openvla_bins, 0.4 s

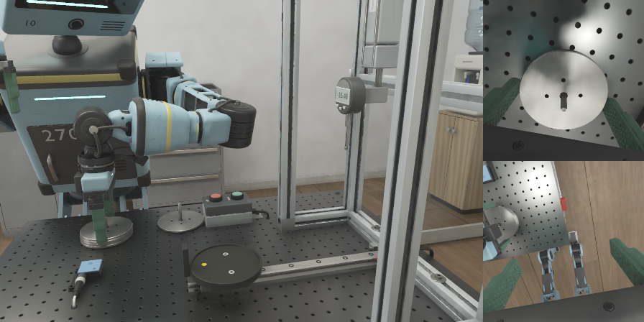R -486 -98 675, 2 96 29, -98 8 -20, 110. L -285 131 766, 1 96 29, 21 28 -94, 104. Camera 1225, -2 -96 -29

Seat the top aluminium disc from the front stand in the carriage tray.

128 128 128 128 128 128 255 127 103 121 128 128 128 218
